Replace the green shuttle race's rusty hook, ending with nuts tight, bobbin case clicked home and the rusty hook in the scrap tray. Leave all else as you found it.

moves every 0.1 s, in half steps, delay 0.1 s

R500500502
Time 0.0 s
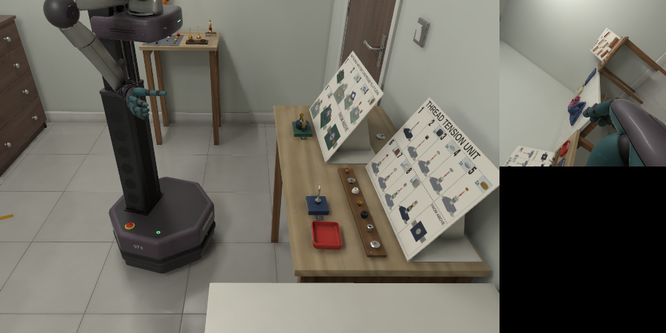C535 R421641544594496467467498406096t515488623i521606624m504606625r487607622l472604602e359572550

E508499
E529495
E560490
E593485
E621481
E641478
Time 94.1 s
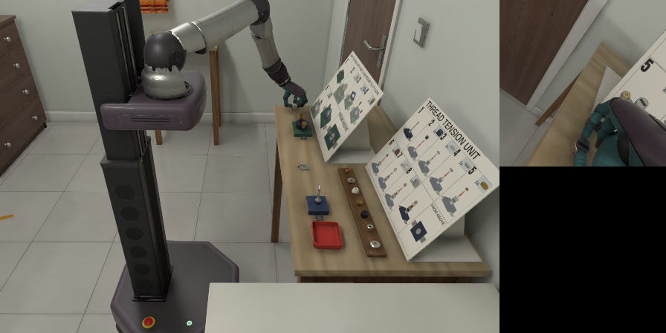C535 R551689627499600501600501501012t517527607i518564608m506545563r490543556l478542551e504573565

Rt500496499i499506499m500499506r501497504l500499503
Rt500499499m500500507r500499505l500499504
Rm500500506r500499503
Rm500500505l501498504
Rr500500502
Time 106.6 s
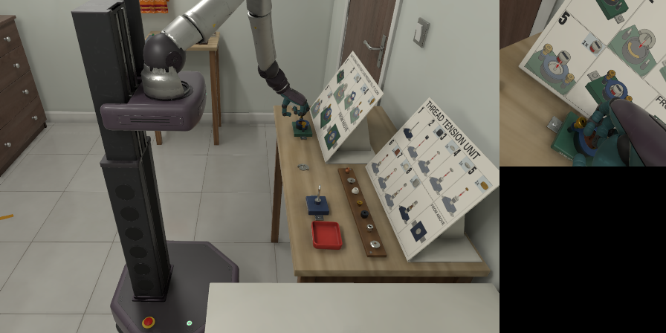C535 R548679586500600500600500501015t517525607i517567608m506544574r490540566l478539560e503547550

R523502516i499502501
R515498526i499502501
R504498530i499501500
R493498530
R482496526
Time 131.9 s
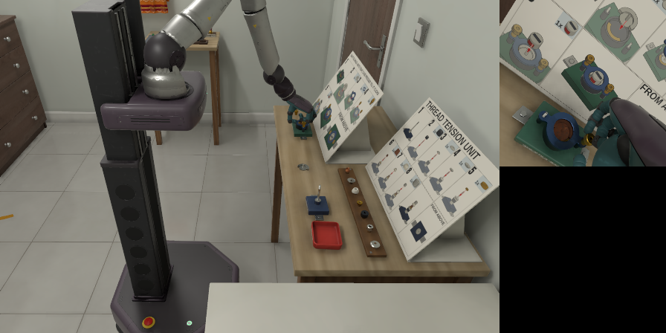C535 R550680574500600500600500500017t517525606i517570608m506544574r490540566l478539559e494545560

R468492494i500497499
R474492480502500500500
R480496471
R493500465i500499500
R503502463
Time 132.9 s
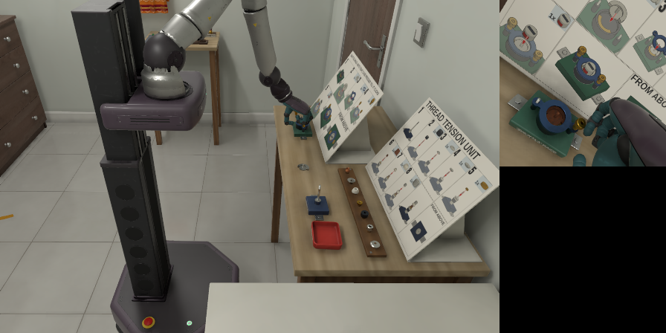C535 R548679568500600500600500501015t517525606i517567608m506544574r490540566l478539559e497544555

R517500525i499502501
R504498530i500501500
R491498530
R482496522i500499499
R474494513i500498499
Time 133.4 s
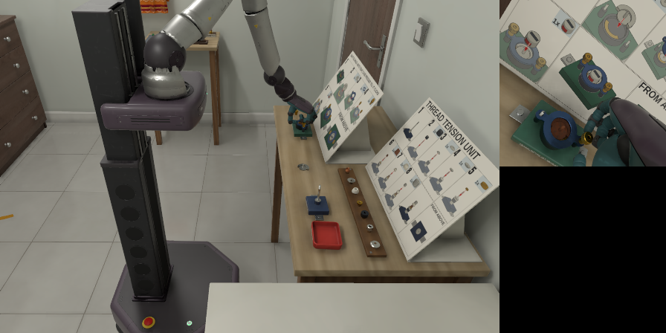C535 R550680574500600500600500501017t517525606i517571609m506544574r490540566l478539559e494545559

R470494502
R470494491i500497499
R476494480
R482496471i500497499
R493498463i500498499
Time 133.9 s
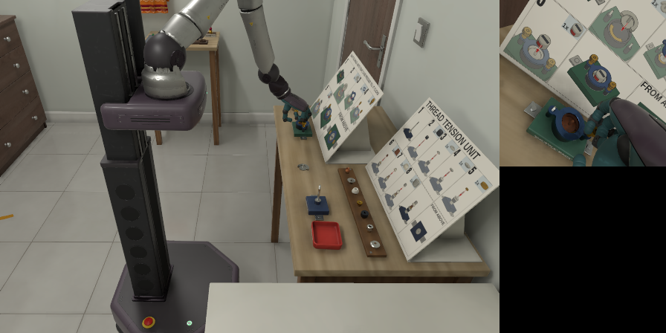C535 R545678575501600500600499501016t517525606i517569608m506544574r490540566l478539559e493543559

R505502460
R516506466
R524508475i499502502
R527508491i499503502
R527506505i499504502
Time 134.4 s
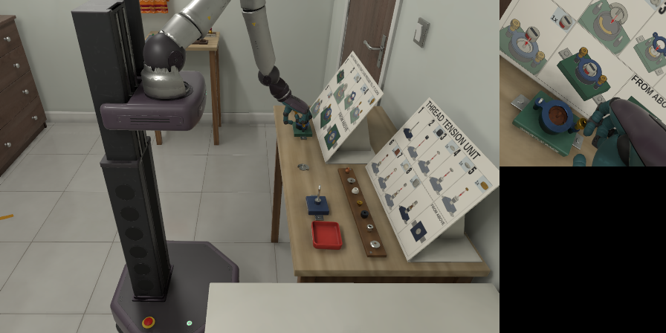C535 R547679568501600500600499501015t517525606i518566606m506544574r490540566l478539559e497543555

R522502518i499503501
R513498528
R502498530
R491498528i500499500
R479496520
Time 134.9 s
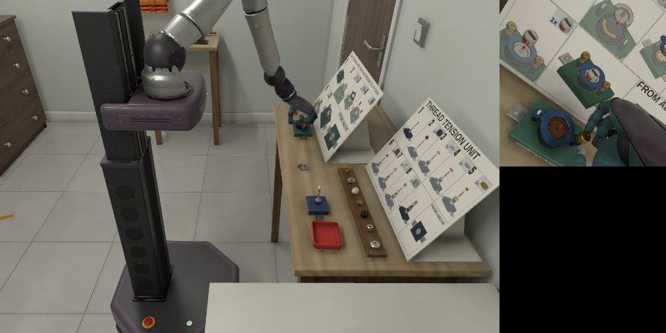C535 R551680573500600500600500500017t517525606i517571608m506544574r490540566l478539559e494545559

R474494513i500498499
R471494499i500498499
R472494489
R476494478i500498500
R480496469
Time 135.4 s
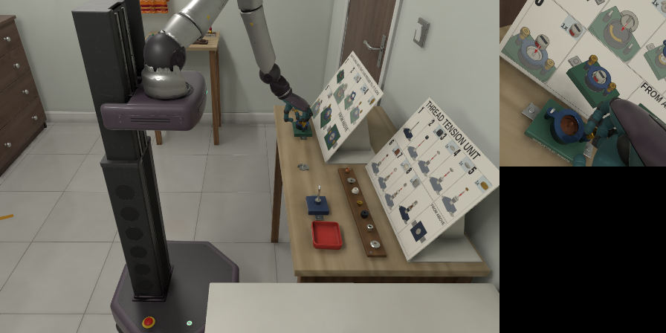C535 R546679575500600500600500501017t517525606i517570608m506544574r490540566l478539559e492543560

R483494464i500498500
R487494462
R503498463
R520502466i499501500
R536506477i500501500
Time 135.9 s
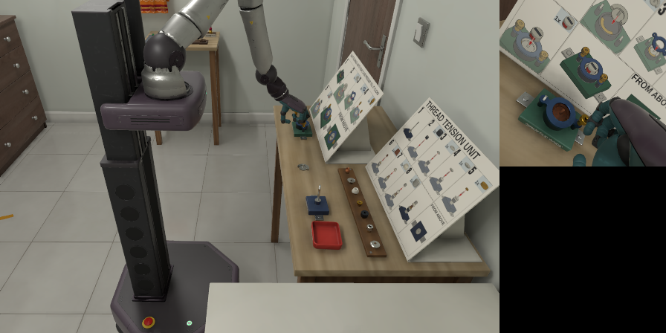C535 R545678568500600500600500501015t517525606i517567608m506544574r490540566l478539559e495542555

R544508494
R544506518
R537502534
R524498532
hold
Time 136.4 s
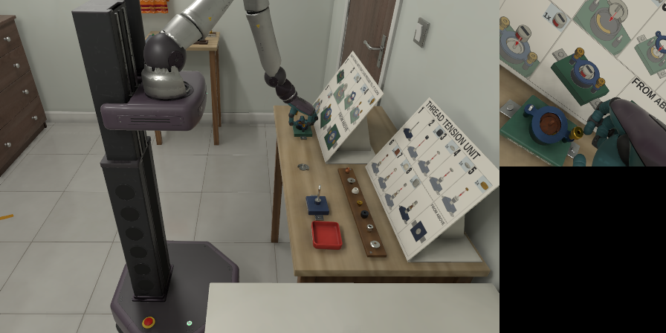C535 R553679570500600500600500501016t517525606i517568608m506544574r490540566l478539559e496545558

R503498506
R500498500500500500500
hold
hold
hold
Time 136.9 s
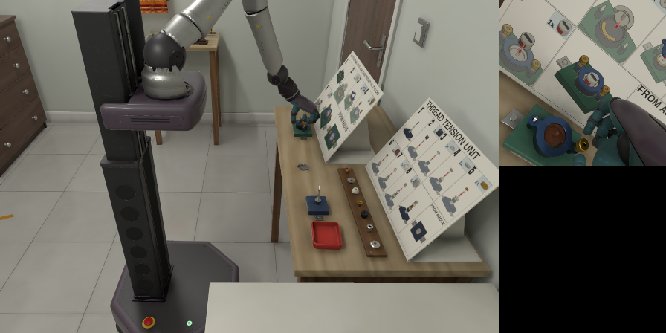C535 R554679572500600500600500501016t517525606i517568608m506544574r490540566l478539559e495545559

R497498496500512500500t500501500i500499500
R497496496500526500500t500504499i500496499m500500499r500500499l501500499
R496496499500536498500t500501500i500499500m500500501r499500500l501500500e439520566
R496494503500540498500t501505499i501496499m500500498r500500499l500500499e463514540
R498498500500542500500t501500500i500499500m500500501r500500501l500500501
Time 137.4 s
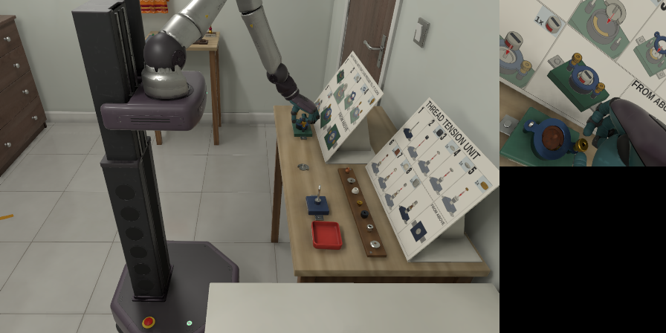C535 R554679572500600500599500487013t517527606i517566607m506543574r490540565l479539559e490547565

R497500496500544500500t501503499i501496499m500500498r500501499l500500499
R495500495500544502500t500499500i500499500m500500501r500500501l500500501
R493498497500544502500t500503499i501496499m500500499r500500499l500500499
R494498499500542502500t500500501i500499500m500500501r500500501l500500501
R496498499500540500500t500504499i500496499m500500499r500500499l500500499
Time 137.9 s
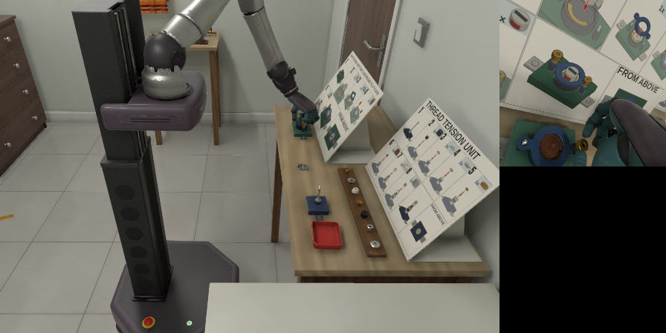C535 R554679572500600500591500458008t518530605i518562607m506543573r490540565l478539559e491548564

R495500497500528500500t500499501i499502501m500500501r500500501l500500501
R498500498500516500500
hold
Rt500504501i501496501
R498498498
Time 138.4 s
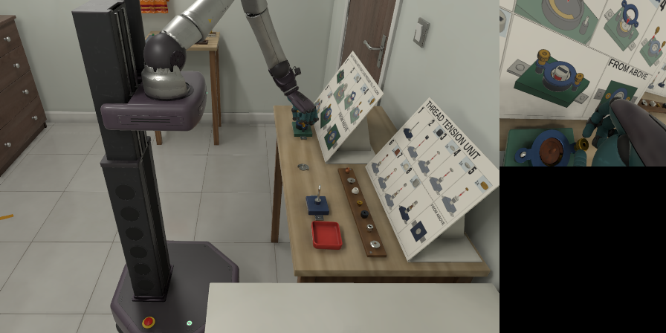C535 R554679572500600500583500444008t518530606i518563608m506543574r490540566l478539560e494549562

hold
Rt500498499i500499499
Rt500502498i500496498m500500499r500500499l501500499
Rt501506496i501493496m500500497r500500497l501500497
Rt501509496i502491495
Rm500500497r500500497
Rt500509496i501490495m500500497r500500497l501501497
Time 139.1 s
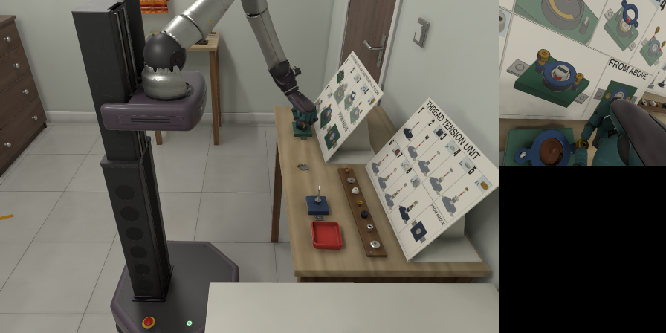C535 R553679572500600500583500444003t518533606i519559608m506543571r490540563l479539557e494549562

Rm500500497
Rm500500497r500500497
Rt501508496m500500497r500500497l500500498
hold
R500498498500488500500m500500497r500501497l500500498e491500508
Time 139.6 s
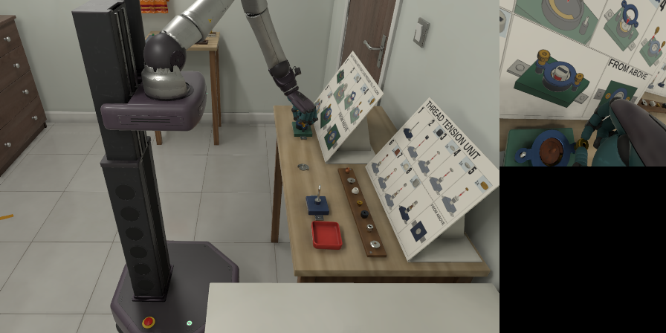C535 R554679572500600500583500445003t518534606i518559608m506544567r491540559l479540554e494549562

R500498498500468500500
R500498498500448500500
R502496500500436498500m500501498r499501499l500501499
R500496500500436498500e452502539
R500498498500444500500e481498516
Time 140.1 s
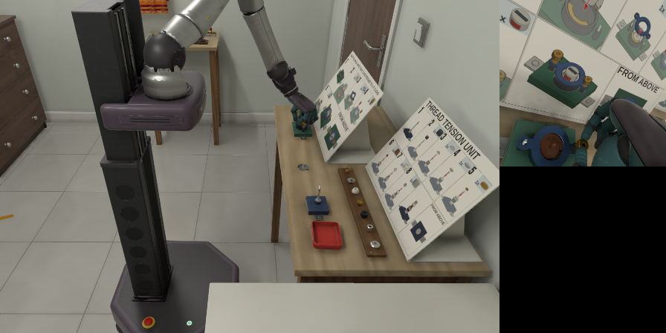C535 R554679572500600500594500465003t518533606i518559608m506544564r490541557l479540552e490548565

R497498496498450502500r500502499l500501499
R497498496500450502500
R497498496500444502500
R498498498502436500500
R498498500502432500500
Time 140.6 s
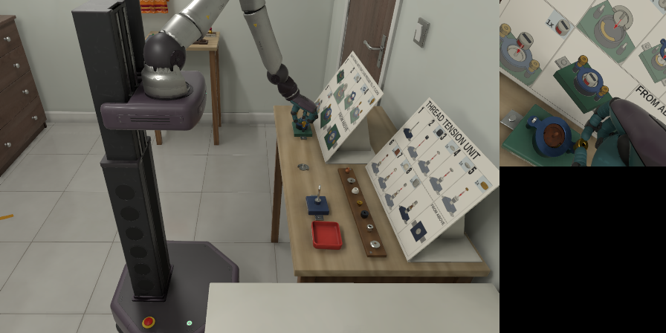C535 R554679572500600499600501508004t519533606i518559608m506545563r490543556l478542551e498544555

R498496500502430500500
R498496500502430500500
R498498500502430500500
R498498500502428500500
R498498500502428500500
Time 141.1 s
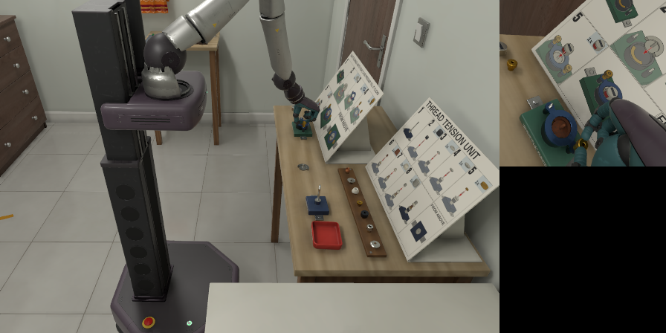C535 R554679572500600499585501553004t518533606i518559608m506545563r490543556l478542551e513545529

R498498498502428500500
R498496498502440500500
R500498498502462500500
hold
R500498498
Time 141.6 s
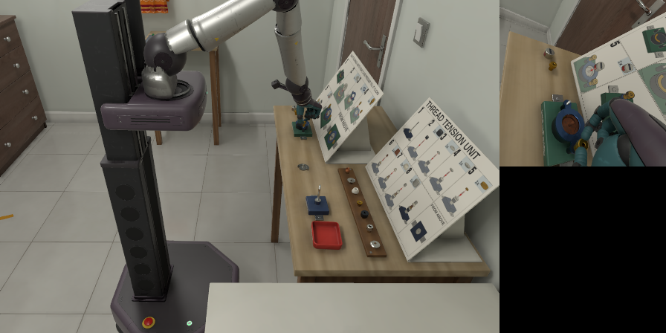C535 R554679572500600500557501582004t518533606i518559608m506545563r490543556l478542551e520551507

hold
hold
R498494498
R498490498
R498486498
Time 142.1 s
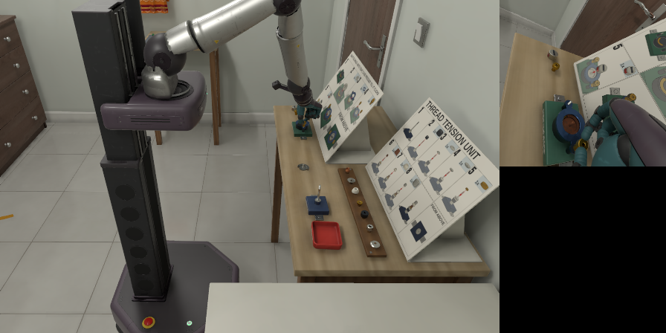C535 R554678572500600500555500583004t518533606i518559608m506545563r490543556l478542551e520551506

R500486498
R500484498t499508496i502490494m500501500
R500484498
R498486498
hold
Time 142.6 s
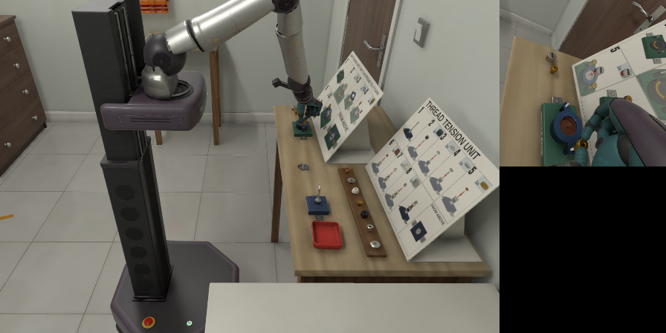C535 R554676572500600500556500583004t517533606i518559608m506545563r490543556l478542551e519549506

hold
hold
R498494502500504500500
R498492511502508500500
R496490521502516500500
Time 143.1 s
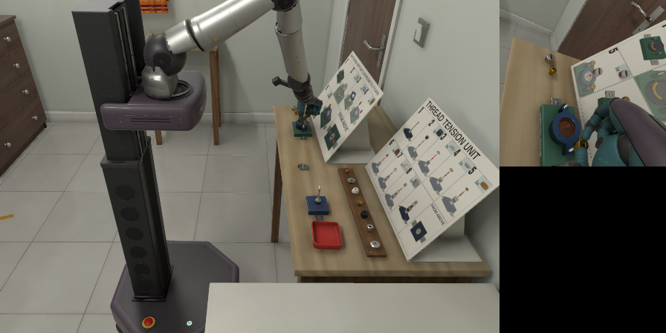C535 R554675573500600500557500582004t517533606i518559608m506545563r490543556l478542551e519548507

R495490529502524500500
R495492538504534499500
R494492546504540501500
R495492552506546501500
R494494556506548501500
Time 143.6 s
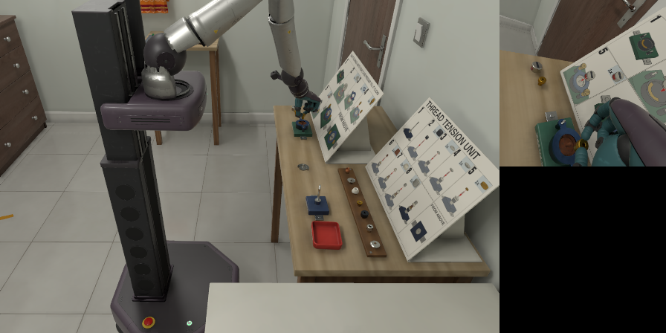C535 R553674581499600503574499567004t517533606i518559608m506545563r490543556l478542551e513543526

R494496556506550499500
R495498558504550499500
R495500558504550499500e419508633
R493502558504550501500e410518631
R492510556506550501500e399530635
